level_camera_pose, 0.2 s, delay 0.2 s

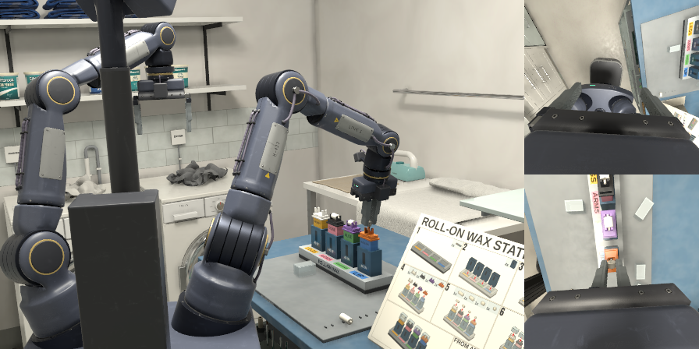R 261 430 1473, -10 97 22, 89 0 45, 15. L -251 165 1451, 0 100 0, 99 0 11, 110. Base. Camera 622, -1 20 98, 100 4 0
R565608618490597522589500545015 L437541613500600500599500511110 B500500500

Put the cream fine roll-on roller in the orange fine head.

R566609617490597521590500544012
